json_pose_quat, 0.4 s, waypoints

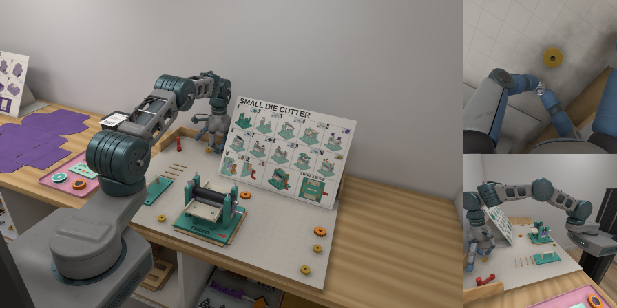R 755 17 39, -1 -4 -100, 98 -18 0, 10, tips 0 -15 157, 119 0 142, 0 14 157, -118 0 143. Base. Camera -269 -471 711, 78 33 -52, 42 -91 5
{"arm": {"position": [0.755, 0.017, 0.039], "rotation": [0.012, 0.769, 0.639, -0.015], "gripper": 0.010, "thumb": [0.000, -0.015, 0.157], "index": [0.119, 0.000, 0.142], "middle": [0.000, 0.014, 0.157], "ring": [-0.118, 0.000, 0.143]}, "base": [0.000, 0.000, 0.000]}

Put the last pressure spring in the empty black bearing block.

{"arm": {"position": [0.753, 0.049, 0.074], "gripper": 0.000, "thumb": [0.000, -0.009, 0.154], "index": [0.108, 0.000, 0.150], "middle": [0.000, 0.006, 0.153], "ring": [-0.108, 0.000, 0.151]}}
